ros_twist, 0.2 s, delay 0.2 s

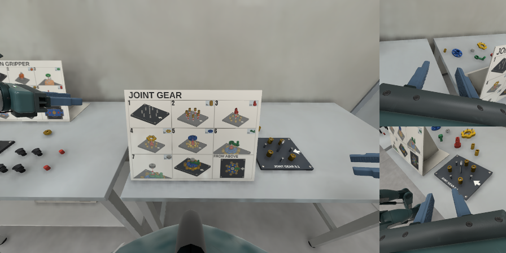R 327 -438 992, 46 67 -58, 82 -57 0, 38. L 483 361 1095, 78 -42 -47, -47 -88 1, 54. Base. Camera 115 0 1296, 77 0 -64, 1 -100 0

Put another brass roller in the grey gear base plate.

right_twist: {linear: {x: 0.000, y: 0.000, z: 0.000}, angular: {x: 0.00, y: 0.00, z: 0.00}}
right_gripper: {position: 0.038}
left_twist: {linear: {x: 0.045, y: -0.032, z: -0.030}, angular: {x: 0.00, y: 0.02, z: -0.02}}
left_gripper: {position: 0.054}
cmd_vel: {linear: {x: 0.000, y: 0.000}, angular: {z: 0.00}}
